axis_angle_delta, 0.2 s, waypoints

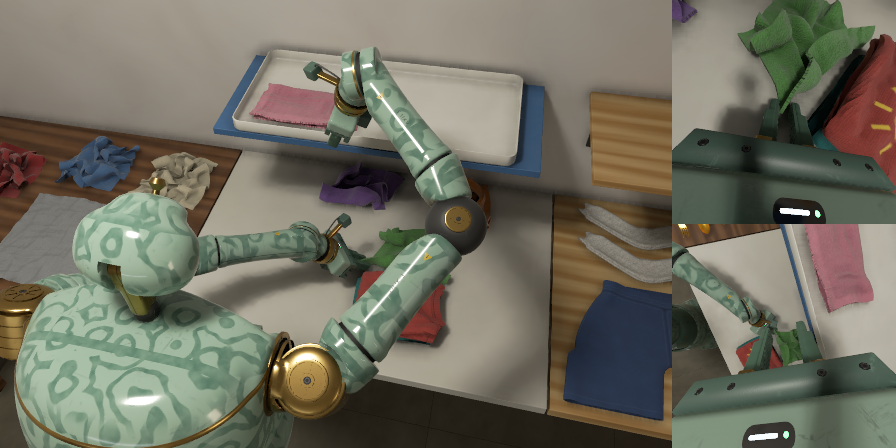R 561 -158 451, 31 33 -89, 95 -10 29, 34. L 588 -199 21, 40 -58 -71, -82 -58 0, 15. Base. Camera -329 -408 1217, 64 19 -74, 24 -97 -4

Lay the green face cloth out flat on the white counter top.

right position: 0.0 0.0 0.0
left position: 0.0 0.1 -0.1; gripper: 0.7
base: 0.0 0.0 0.0
